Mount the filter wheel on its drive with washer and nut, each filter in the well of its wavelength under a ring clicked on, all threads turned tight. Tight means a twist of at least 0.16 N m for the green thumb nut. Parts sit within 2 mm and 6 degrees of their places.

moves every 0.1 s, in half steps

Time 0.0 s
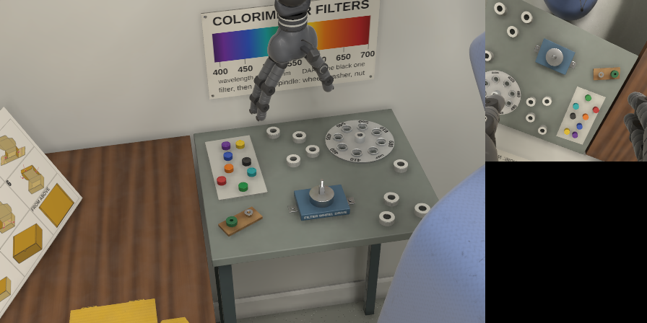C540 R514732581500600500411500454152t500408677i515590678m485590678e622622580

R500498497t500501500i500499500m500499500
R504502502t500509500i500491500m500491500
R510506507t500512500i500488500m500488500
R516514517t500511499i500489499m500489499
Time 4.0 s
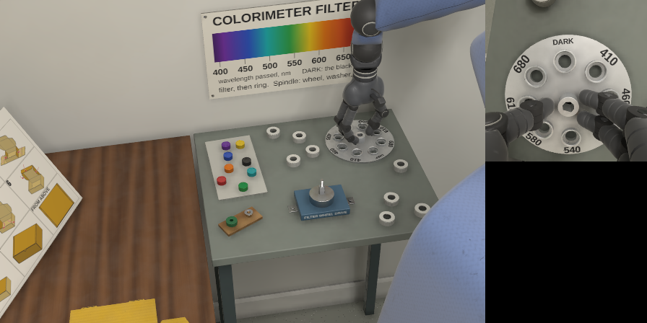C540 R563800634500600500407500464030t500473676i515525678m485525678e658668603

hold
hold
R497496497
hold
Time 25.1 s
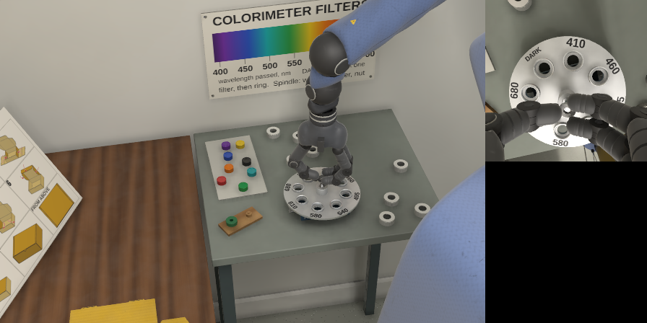C540 R530787573500600500598500481005t500483660i515510660m485512661e623647595

R500506497
R499510499
R499510499
R497508497
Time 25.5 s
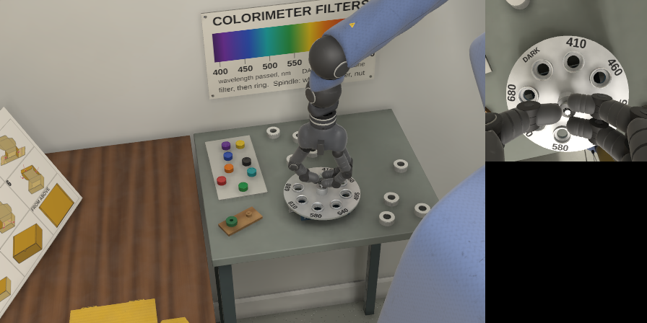C540 R530789573500600500598500481005t500483660i515510660m485512661e622648596

R499508496
R499510496
R499510496
R499508496
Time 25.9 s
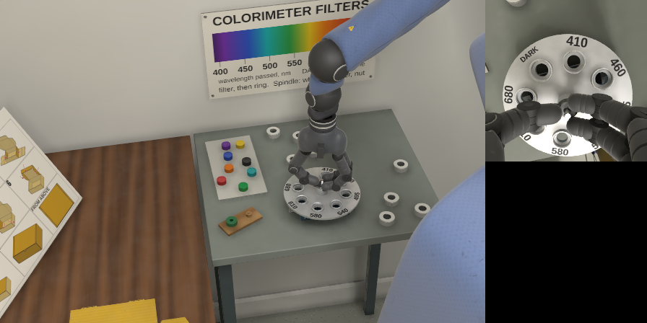C540 R530791573500600500598500481005t500484659i515511660m485512661e621650597

R500506497
R500496497
hold
R499496499
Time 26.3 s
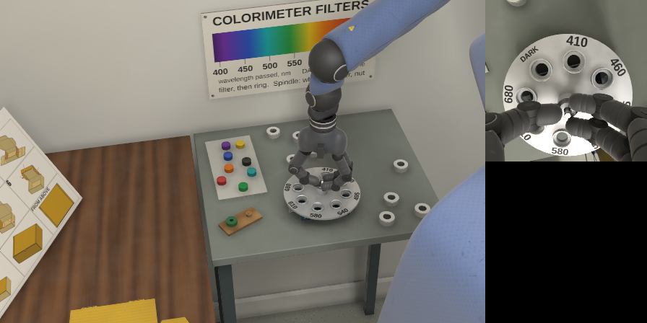C540 R530791573500600500598500481005t500484659i515512661m485511660e621650597

hold
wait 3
R499502496
R499506496
hold
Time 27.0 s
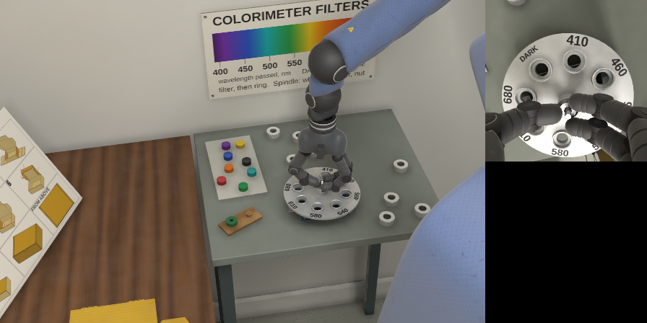C540 R530792573500600500598500481005t500484659i515512661m485510660e621651597

R500498497
hold
hold
hold
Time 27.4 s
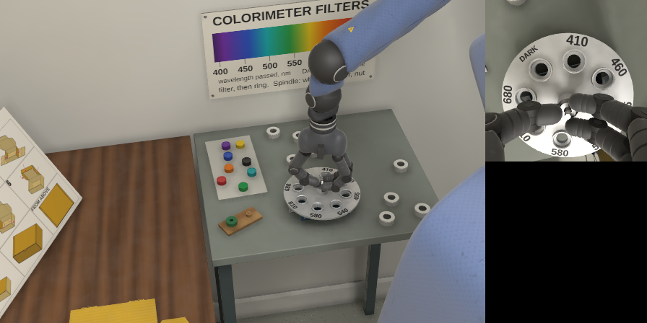C540 R530792573500600500598500481005t500484659i515512661m485510660e621651597

hold
hold
R499498499500498500500t500504498
Rt500502498i500498498m500501499
Rt500498499i500503499m500506500
